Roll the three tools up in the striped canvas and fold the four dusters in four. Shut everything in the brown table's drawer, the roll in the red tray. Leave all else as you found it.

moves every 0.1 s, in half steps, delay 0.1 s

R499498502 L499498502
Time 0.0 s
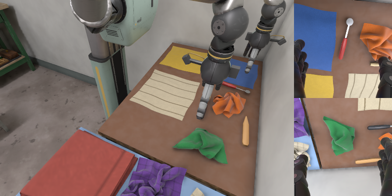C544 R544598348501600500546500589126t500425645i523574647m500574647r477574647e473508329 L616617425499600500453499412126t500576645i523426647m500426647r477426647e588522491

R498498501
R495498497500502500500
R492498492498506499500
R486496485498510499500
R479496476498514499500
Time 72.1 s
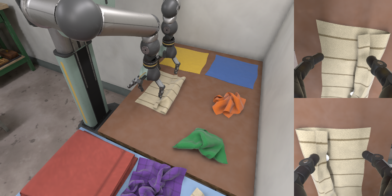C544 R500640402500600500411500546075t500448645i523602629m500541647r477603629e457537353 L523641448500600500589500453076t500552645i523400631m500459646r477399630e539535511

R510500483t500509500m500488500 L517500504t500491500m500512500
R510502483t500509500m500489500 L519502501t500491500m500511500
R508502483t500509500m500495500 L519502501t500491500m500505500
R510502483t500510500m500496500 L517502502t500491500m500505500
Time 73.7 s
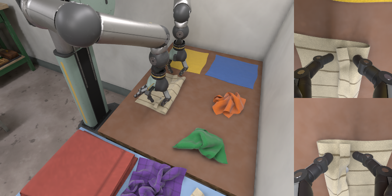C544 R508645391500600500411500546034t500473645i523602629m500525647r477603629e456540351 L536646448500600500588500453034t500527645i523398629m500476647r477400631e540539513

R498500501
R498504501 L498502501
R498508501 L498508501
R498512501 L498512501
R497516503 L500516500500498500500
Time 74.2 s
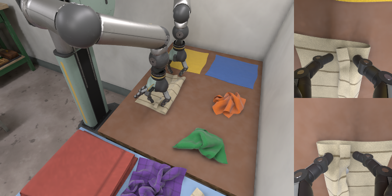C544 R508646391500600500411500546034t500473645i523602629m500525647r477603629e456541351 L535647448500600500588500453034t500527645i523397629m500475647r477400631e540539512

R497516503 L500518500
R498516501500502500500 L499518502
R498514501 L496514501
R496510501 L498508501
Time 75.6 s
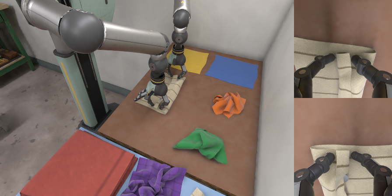C544 R507652391500600500412500547027t500477645i523602629m500521647r477603629e457544351 L535653448500600500589500454027t500524645i523397629m500479647r477400632e540543512

R495498503t500506500m500495500 L495498503t500495500m500505500
R494498502t500506500m500495500 L495498503t500495500m500505500
R494496502t500506500m500495500 L494496502t500495500m500505500
R495494503t500506500m500495500 L496494501t500495500m500505500
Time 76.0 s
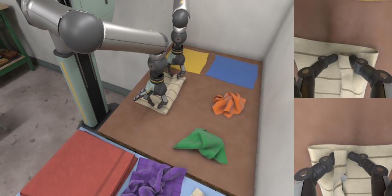C544 R506652392500600500412500547015t500483645i523602629m500516647r477603629e457544351 L534653449500600500589500454017t500518645i523397629m500484647r477400632e540543512

R497494503t500506500m500495500 L497494503t500495500m500505500
R498494501t500506500m500495500 L497494503t500495500m500505500
R498494501t500506500m500495500 L498494501t500495500m500505500
Rt500506500m500495500e503492503 Lt500495500m500505500
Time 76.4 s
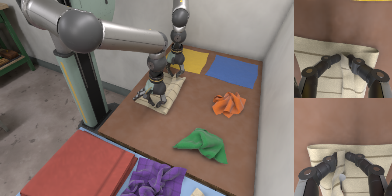C544 R506651392500600500412500547003t500489645i523602629m500510647r477603629e456544351 L534652449500600500589500454006t500513645i523397629m500490647r477400632e540542512

R499496502t500506500m500494500 L498496501t500495500m500505500e498494494
Rt500507499m500493499 Lt500495500m500506500
Rt500504498m500495498 Lt500494500m500507499
R498500501t500511495i500497502m500484493r500497503 Lt500496499m500505498
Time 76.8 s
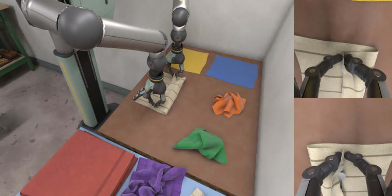C544 R506650392500600500412500547000t500492647i523602629m500509649r477603629e457542351 L534651449500600500589500454000t500510646i523397629m500492648r477400632e540541512

Rt500517491i500494505m500476487r500494505 Lt500492496i500501501m500512494r500498498
Rt500520489i500494505m500471484 Lt500486493i500506505m500522489r500501501
Ri500494505r500494505 Lt500481490m500529483r500504503
Ri500494505r500494505 Li500506505m500529484r500506505
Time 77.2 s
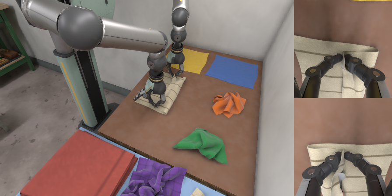C544 R506650392500600500412500547000t500492646i523598633m500509648r477598633e457543351 L534651449500600500589500454000t500510646i523399630m500492648r477401632e540541512

Ri500493505r500493505 Li500506505r500507505
Ri500493504r500493505 Li500506505r500507505
Ri500493504 Li500507505
Ri500493504r500494504 Li500507504r500505503
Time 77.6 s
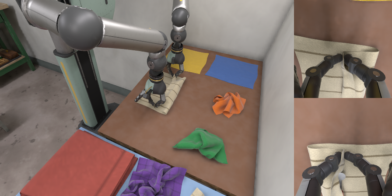C544 R506650392500600500412500547000t500492646i523590638m500509648r477591639e457543351 L534651449500600500589500454000t500510646i523406636m500493648r477408638e540541512

Ri500493504r500495503 Lr500504503
Ri500493504 Li500505503r500504502
Ri500493503 Li500507504r500503502
Rr500498501 Li500507504r500501500
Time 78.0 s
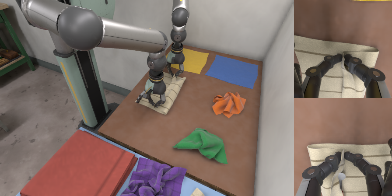C544 R506650392500600500412500547000t500492646i523582643m500509648r477585642e457543351 L534651449500600500589500454000t500510646i523413641m500493648r477413641e540541512

Li500505502r500502501
Rr500498501 Li500503501
Li500502501r500503501
Li500502501
Rr500498501 Lr500502501
Lr500504502
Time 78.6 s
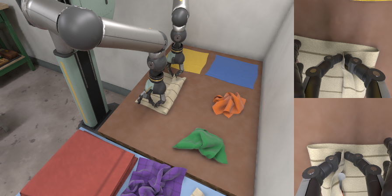C544 R506650392500600500412500547000t500492646i523578645m500509648r477583643e457543351 L534651449500600500589500454000t500510646i523421645m500493648r477418643e540541512

hold
Lr500503501
hold
Rr500499500 Lr500501500
hold
Rr500499500
Rr500498501
Rr500497501
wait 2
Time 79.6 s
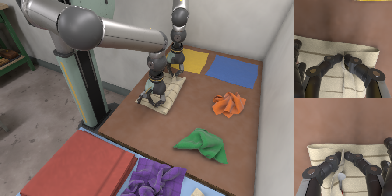C544 R506650392500600500412500547000t500492646i523578645m500509648r477578645e457543351 L534651449500600500589500454000t500510646i523422645m500493648r477422645e540541512

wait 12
Rt500520490
hold
hold
hold
hold
hold
hold
hold
hold
hold
R498494501 L499494502
R498488501 L499490502
R496482501 L497484503
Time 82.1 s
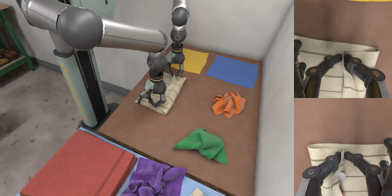C544 R506650392500600500412500547000t500492646i523578645m500509648r477577645e457542351 L534650449500600500589500454000t500509646i523422645m500493648r477422645e540541512

R494480502 L497480503
R492480500 L497478503
R492480500 L495478505
R492480502 L494480508
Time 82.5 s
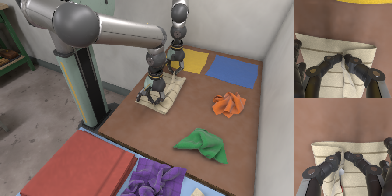C544 R505646392500600500412500547000t500492646i523578645m500509648r477577645e455540350 L533646450500600500589500454000t500509646i523422645m500493648r477422645e540539513

R490480503 L492482508
R488484503 L492486508
R490490503 L493490506
L497494503
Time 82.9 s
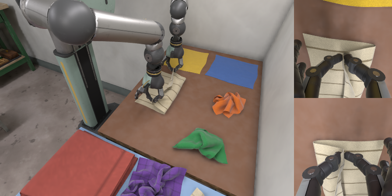C544 R503642392500600500412500547000t500492646i523578645m500509648r477577645e454538349 L532643451500600500589500454000t500509646i523422645m500493648r477422645e540537516

R498498501
hold
hold
hold
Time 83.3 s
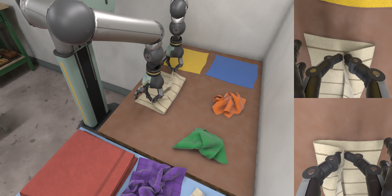C544 R503642392500600500412500547000t500492646i523578645m500509648r477577645e453538349 L532643451500600500589500454000t500509646i523422645m500493648r477422645e540536516

hold
hold
hold
hold
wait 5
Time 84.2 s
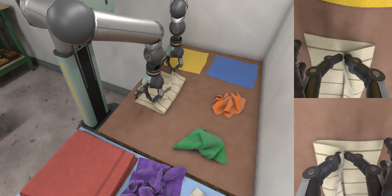C544 R503642392500600500412500547000t500492646i523578645m500509648r477577645e453538349 L532643451500600500589500454000t500509646i523422645m500493648r477422645e540536516

hold
hold
hold
hold
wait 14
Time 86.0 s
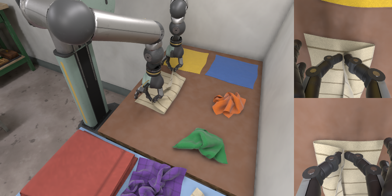C544 R503642392500600500412500547000t500492646i523578645m500509648r477577645e453538349 L532643451500600500589500454000t500509646i523422645m500493648r477422645e540536516

hold
hold
hold
hold
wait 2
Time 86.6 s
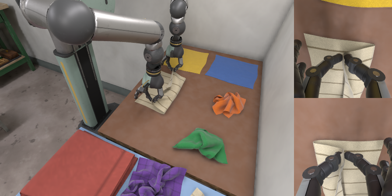C544 R503642392500600500412500547000t500493646i523578645m500509648r477577645e453538349 L532643451500600500589500454000t500509646i523422645m500493648r477422645e540536516

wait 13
R496498501 L499498502
R494500500 L497500505
R494500500 L496500507
R492502500 L496502507
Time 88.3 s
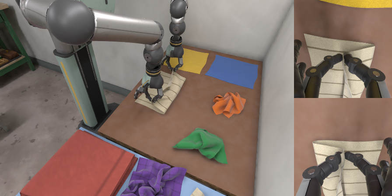C544 R502642392500600500412500547000t500493646i523578645m500509648r477577645e453538349 L532643452500600500589500454000t500509646i523422645m500493648r477422645e540536516

R492502500 L496502507
R491502498 L495502505
R491500498 L495500505
R492500500 L496500507
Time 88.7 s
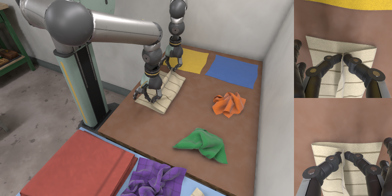C544 R501643392500600500412500547000t500493646i523578645m500509648r477577645e452538348 L531644453500600500589500454000t500509646i523422645m500493648r477422645e540537517

R492502500 L496500507
R492502500 L498502507
R494500500 L498502507
hold
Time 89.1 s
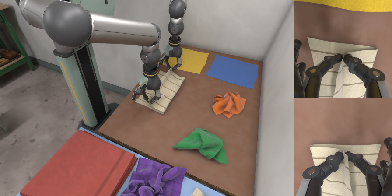C544 R500643392500600500412500547000t500493646i523578645m500509648r477577645e452539348 L531644454500600500589500454000t500509646i523422645m500493648r477422645e540537518

L499498502
hold
hold
hold
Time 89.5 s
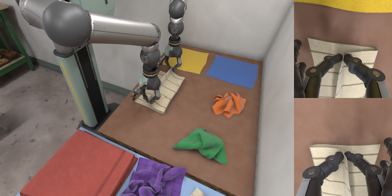C544 R500643392500600500412500547000t500493646i523578645m500509648r477577645e451539348 L531644454500600500589500454000t500509646i523422645m500493648r477422645e540537519

hold
hold
hold
hold
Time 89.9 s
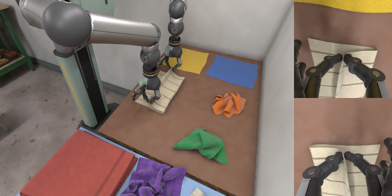C544 R500643392500600500412500547000t500493646i523578645m500509648r477577645e451539348 L531644454500600500589500454000t500509646i523422645m500493648r477422645e540537519

hold
hold
hold
hold
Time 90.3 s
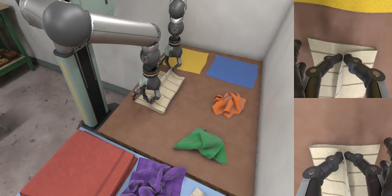C544 R500643392500600500412500547000t500493646i523578645m500509648r477577645e451539348 L531644454500600500589500454000t500509646i523422645m500493648r477422645e540537519

hold
hold
hold
hold
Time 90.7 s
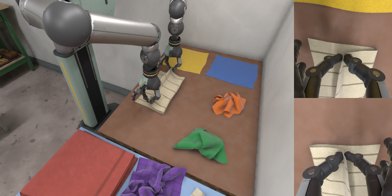C544 R500643392500600500412500547000t500493646i523578645m500509648r477577645e451539348 L531644454500600500589500454000t500509646i523422645m500493648r477422645e540537519

hold
hold
hold
hold
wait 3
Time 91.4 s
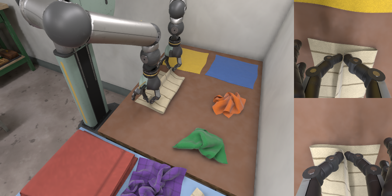C544 R500643392500600500412500547000t500493646i523578645m500509648r477577645e451539348 L531644454500600500589500454000t500509646i523422645m500493648r477422645e540537519

hold
hold
hold
hold
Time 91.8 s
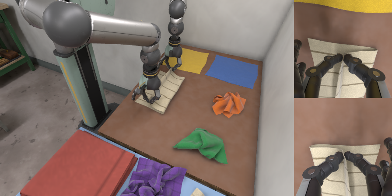C544 R500643392500600500412500547000t500493646i523578645m500509648r477577645e451539348 L531644454500600500589500454000t500509646i523422645m500493648r477422645e540537519

hold
hold
hold
hold
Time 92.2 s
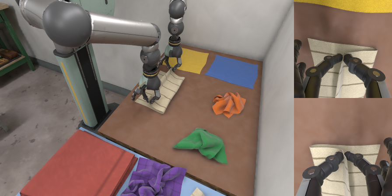C544 R500643392500600500412500547000t500493646i523578645m500509648r477577645e451539348 L531644454500600500589500454000t500509646i523422645m500493648r477422645e540537519

hold
hold
hold
hold
hold
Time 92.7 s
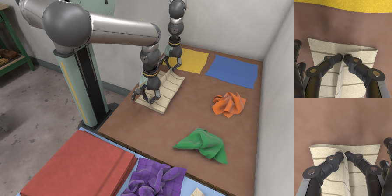C544 R500643392500600500412500547000t500493646i523578645m500509648r477577645e451539348 L531644454500600500589500454000t500509646i523422645m500493648r477422645e540537519

hold
hold
hold
hold
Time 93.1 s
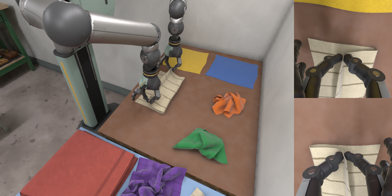C544 R500643392500600500412500547000t500493646i523578645m500509648r477577645e451539348 L531644454500600500589500454000t500509646i523422645m500493648r477422645e540537519

hold
hold
hold
hold
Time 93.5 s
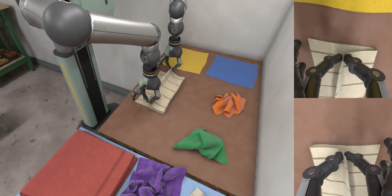C544 R500643392500600500412500547000t500493646i523578645m500509648r477577645e451539348 L531644454500600500589500454000t500509646i523422645m500493648r477422645e540537519

hold
hold
hold
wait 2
R498500501499500498500 L499500502499500498500
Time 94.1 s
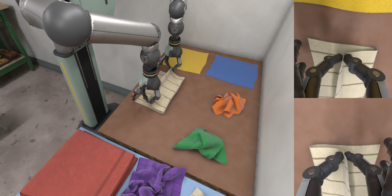C544 R500643392500600500412500547000t500493646i523578645m500509648r477577645e451539348 L531644454500600500589500454000t500509646i523422645m500493648r477422645e540537519

R496502501499500496500 L496502501497500497500
R494504502497500495500 L494504502497500495500
R495506503496498493500 L495506503496500493500
R495506503496498491500 L495506503496500491500
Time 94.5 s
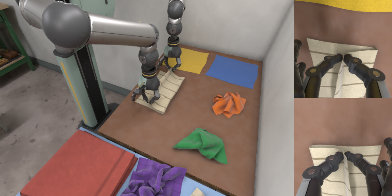C544 R499644392503600498412503547000t500493646i523578645m500509648r477577645e451539347 L530645454503600498589497454000t500509646i523422645m500493648r477422645e540538519

R495506503496500491500 L494506502496500491500
R495508503496500491500 L494506502496500493500
R495508503496500493500 L492508502496502493500
R495506503496500493500 L494508502496500491500
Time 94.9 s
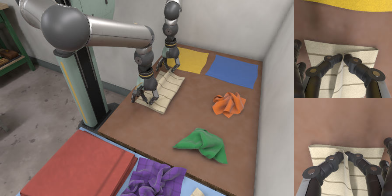C544 R499646392510599495412511546000t500493646i523578645m500509648r477577645e450540347 L529647455509599495588490454000t500509646i523422645m500493648r477422645e540539520

R495504505496500491500 L494506502496500491500
R495504503496498493500 L494504502496500493500
R497504503 L496502501
R499502502499500498500
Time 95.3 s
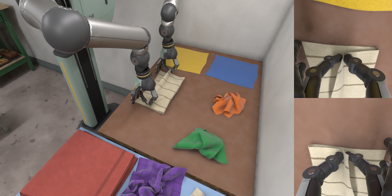C544 R498648393515599492412516545000t500493646i523578645m500509648r477577645e450541346 L529649455515599492588483455000t500509646i523422645m500493648r477422645e540540519

L498500501499500498500
R498498501
hold
hold
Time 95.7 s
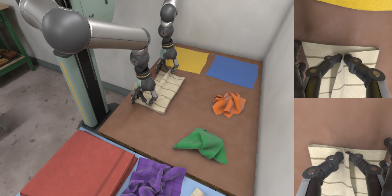C544 R498648393515599492412517545000t500493646i523578645m500509648r477577645e450542346 L529649455516598492587483455000t500509646i523422645m500493648r477422645e540540519

hold
R493496504 L493496504
R487494507t500514493i500505498m500477488r500505498 L487494507501500502500t500486493i500496498m500522488r500495498
R482490511503500503500t500499497i500512494m500494495r500514493 L482490509502500506500t500500497i500486492m500505495r500487493
R481488513504500507500t500487499i500518489m500509498r500519489 L477486508504500507500t500511499i500482489m500490498r500479487
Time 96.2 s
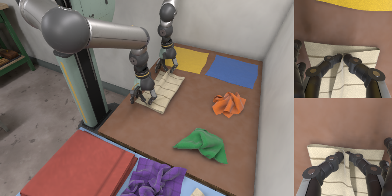C544 R497647394515599492412517545000t500493646i523578645m500509648r477578645e450541346 L527648455515599492588483455000t500509646i523421645m500493648r477422645e540540520

R482486517504500509500t500485499m500512499 L476486504504500509500t500513499i500483489m500486499e497486490
R485488521504500509500t500484500i500512491m500514500r500512491 L475488500504500509500t500514500i500488491m500484500r500487491e499488490
R490490523504500509500t500491500i500507495m500508501r500509493 L474490496504500509500t500508501i500491493m500491501r500492494
R494492526504500507500t500496500m500503500 L473494492504500507500t500503500m500497500
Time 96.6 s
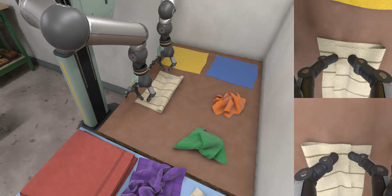C544 R493645397509599496412510546020t500481645i523595634m500519647r477596635e450540347 L522646456509600495588490454020t500520645i523403633m500482646r477402633e540538519

R497494528504500507500i500503498 L474496488504500507500
R497494530504500507500t500501500i500503498r500501499 L473494484504500507500m500501500
R497496530504500507500i500503498 L475496484503500505500
R500498531503500505500 L475498484503500505500
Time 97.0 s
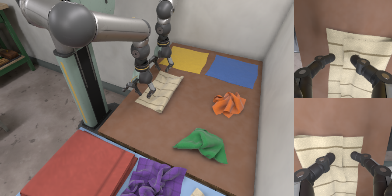C544 R492644403503600499411504546027t500477645i523601630m500521647r477603629e454539349 L517645454503600498589497454027t500523645i523397629m500478646r477398629e540538514

R502502531501500504500 L475500484
R502504531501500502500r500502498 L475504484501500502500
R501508529 L479510485
R500512525 L482512486
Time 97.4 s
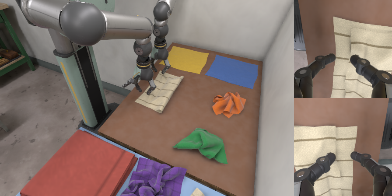C544 R493644410500600500411500546026t500477645i523603629m500521647r477601631e459541353 L512645450500600500589500454026t500522645i523397629m500479646r477398629e539539508

R501512520 L485512489
R502510514e511500510 L488508493
Re506498507
L498500501
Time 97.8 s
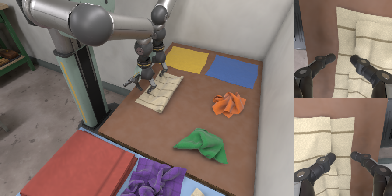C544 R493647414500600500411500546026t500478645i523603629m500521647r477601631e462542357 L509648447500600500589500454026t500522645i523397629m500479646r477398630e539541504

hold
hold
R498502499t500502500m500498500r500502498 L501502504t500499500m500501500
R495506497t500501500 L504506507
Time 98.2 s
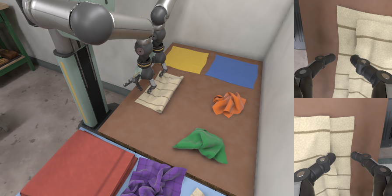C544 R493647414500600500411500546026t500478645i523603629m500521647r477601631e462542357 L509648447500600500589500454026t500522645i523397629m500479646r477398630e539541504

R495510495t500505499i500499501m500492498r500501499 L507508511t500496499i500501501m500506498r500501500e503502510
R493512496t500501500i500499500m500499500r500502498 L508510514t500499500i500501500m500501500r500500499e503498512
R493512496t500502499m500497499 L508512516e504502515
R494512493t500508498i500498501m500490497r500500499 L508514516t500495499i500501501m500507498r500498499e504508515
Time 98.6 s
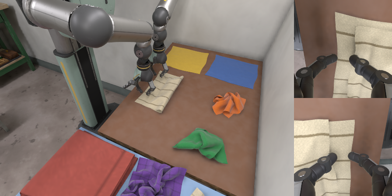C544 R492650413500600500411500546019t500480645i523601630m500517646r477600632e462543356 L511650450500600500589500454021t500521644i523398630m500482646r477401632e539542506

R495510495t500502500i500502498m500498500r500503498 L507510513t500500501i500498498m500500501r500496496e504508514
R495506497t500506498i500502498m500491497r500501499 L506506509t500499500m500502500r500496497
Rt500497501i500507494m500506502r500504496 Lt500493498i500499499m500509497r500501501
Rr500504496 Lt500499500i500497497m500501500r500499499
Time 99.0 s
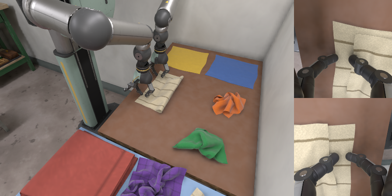C544 R492652412500600500411500546009t500484644i523597634m500511644r477599633e461545355 L512653452500600500589500454018t500519645i523400632m500484646r477398630e540543509

Ri500504496r500504496 Lm500498501
Ri500502498m500503501
Lt500502501r500496497
R500500500 L498500501r500496496
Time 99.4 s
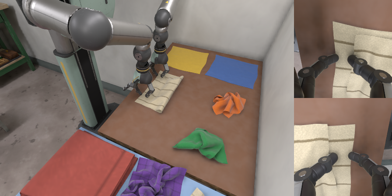C544 R491652412500600500411500546018t500481645i523602629m500517646r477599633e461545355 L512653452500600500589500454016t500518644i523401632m500484646r477401632e540543509

L498502501
R498502501 Lr500499499
R496504501 L499502502
R498504501 L499504502
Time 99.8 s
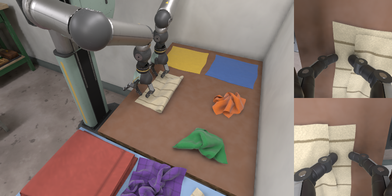C544 R492652412500600500411500546018t500481645i523603629m500517646r477599633e461545355 L512653452500600500589500454017t500518645i523401632m500484646r477397629e540543509

R498504501 L498504501
L498504501
R498504501
hold
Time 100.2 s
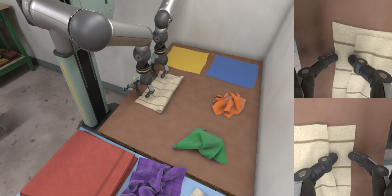C544 R491653412500600500411500546018t500481645i523603629m500517646r477598633e461546355 L512654452500600500589500454017t500518645i523401632m500484646r477397629e540544509

hold
Rt500502501m500498501 Lt500498500m500502500
Rt500504500m500496500 L498502501t500496500m500504500
hold
R498502501t500505500m500496500 Lt500496500m500504500
Rm500496500 Lt500496500m500504500
